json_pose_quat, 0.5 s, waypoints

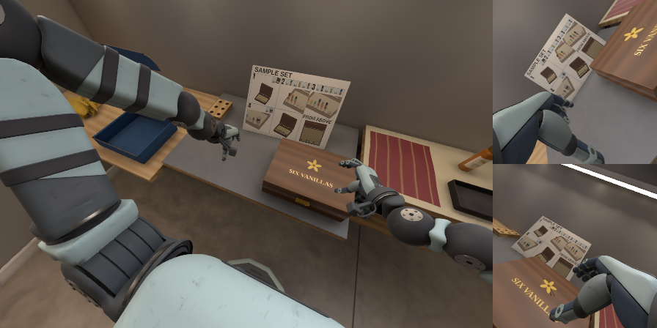R 470 -120 207, 31 45 -84, 91 10 39, 68, tips 12 -1 105, 18 79 105, 4 80 105, -10 80 102. L 452 234 190, -1 0 -100, -100 7 1, 61, tips 12 11 103, 13 -89 104, 5 -36 62, -8 -34 55. Base. Head 24 55. Camera 120 29 649, 52 23 -82, 41 -91 0
{"right": {"position": [0.470, -0.120, 0.207], "rotation": [0.023, -0.609, -0.740, -0.284], "gripper": 0.068, "thumb": [0.012, -0.001, 0.105], "index": [0.018, 0.079, 0.105], "middle": [0.004, 0.080, 0.105], "ring": [-0.010, 0.080, 0.102]}, "left": {"position": [0.452, 0.234, 0.190], "rotation": [0.001, 0.681, -0.732, -0.004], "gripper": 0.061, "thumb": [0.012, 0.011, 0.103], "index": [0.013, -0.089, 0.104], "middle": [0.005, -0.036, 0.062], "ring": [-0.008, -0.034, 0.055]}, "base": [0.000, 0.000, 0.000], "head": [0.420, 0.960]}

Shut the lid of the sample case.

{"done": true}
